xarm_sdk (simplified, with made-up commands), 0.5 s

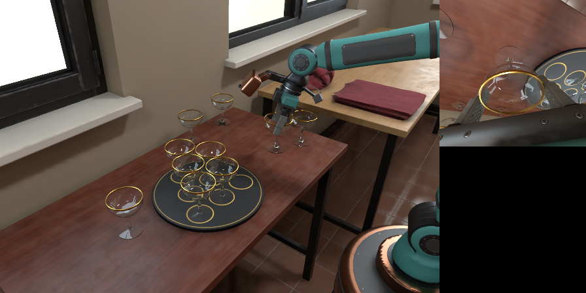R 536 226 910, 22 20 -95, -69 73 -1, 89. Camera -98 1020 1428, 65 -56 -52, -66 -75 -1
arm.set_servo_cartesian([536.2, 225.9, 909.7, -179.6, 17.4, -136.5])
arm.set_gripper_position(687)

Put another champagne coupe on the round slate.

arm.set_servo_cartesian([525.8, 348.0, 914.4, -180.0, 17.7, -122.5])
arm.set_gripper_position(649)
